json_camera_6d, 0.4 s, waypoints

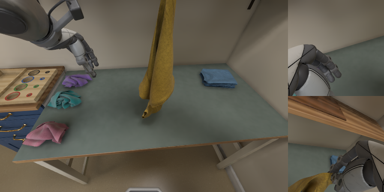R 70 -258 269, 0 70 72, 54 -60 59, 0, tips 21 61 128, 29 66 138, 6 47 130, -11 51 131. L -167 -93 395, 26 61 74, 29 69 -67, 39, tips 14 -23 135, 25 -79 136, 6 -79 135, -12 -79 131. Base. Head 0 46. Camera 1347, 0 -69 -72
{"right": {"position": [0.070, -0.258, 0.269], "rotation": [-0.844, -0.385, 0.373, 0.536, -0.604, 0.589], "gripper": 0.000, "thumb": [0.021, 0.061, 0.128], "index": [0.029, 0.066, 0.138], "middle": [0.006, 0.047, 0.130], "ring": [-0.011, 0.051, 0.131]}, "left": {"position": [-0.167, -0.093, 0.395], "rotation": [0.921, -0.389, -0.005, 0.287, 0.688, -0.667], "gripper": 0.039, "thumb": [0.014, -0.023, 0.135], "index": [0.025, -0.079, 0.136], "middle": [0.006, -0.079, 0.135], "ring": [-0.012, -0.079, 0.131]}, "base": [0.000, 0.000, 0.000], "head": [0.001, 0.801]}

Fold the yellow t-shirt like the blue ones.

{"right": {"position": [0.075, -0.256, 0.269], "rotation": [-0.646, -0.551, 0.528, 0.763, -0.464, 0.450], "gripper": 0.000, "thumb": [0.022, 0.080, 0.116], "index": [0.021, 0.036, 0.124], "middle": [0.006, 0.047, 0.130], "ring": [-0.011, 0.052, 0.132]}, "left": {"position": [-0.168, -0.093, 0.395], "rotation": [0.921, -0.390, -0.006, 0.287, 0.688, -0.667], "gripper": 0.039, "thumb": [0.014, -0.023, 0.135], "index": [0.025, -0.079, 0.136], "middle": [0.006, -0.079, 0.135], "ring": [-0.012, -0.079, 0.131]}, "base": [0.000, 0.000, 0.000], "head": [0.002, 0.800]}
